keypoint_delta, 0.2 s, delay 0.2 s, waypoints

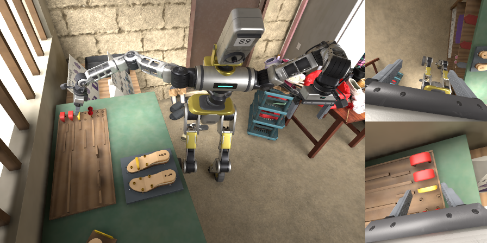R -561 928 948, -36 93 -11, -29 0 96, 70. L 497 557 591, 0 100 0, -100 0 -4, 110. Base. Camera 1787, 5 72 69, 100 -6 0

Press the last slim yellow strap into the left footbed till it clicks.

R500508499501500500501500500 L500500500 B500500500
